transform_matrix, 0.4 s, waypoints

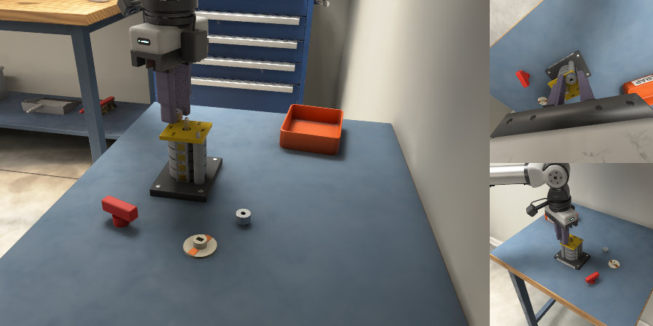R 673 -239 99, 0 0 -100, 65 76 0, 24. Camera 627 -784 322, 23 84 -49, 97 -25 3
matrix: -0.761 0.649 0.002 0.673 0.649 0.761 -0.001 -0.239 -0.002 0.001 -1.000 0.099; gripper: 0.024

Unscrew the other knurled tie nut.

matrix: -0.688 0.725 0.005 0.673 0.725 0.688 -0.001 -0.239 -0.004 0.003 -1.000 0.099; gripper: 0.000
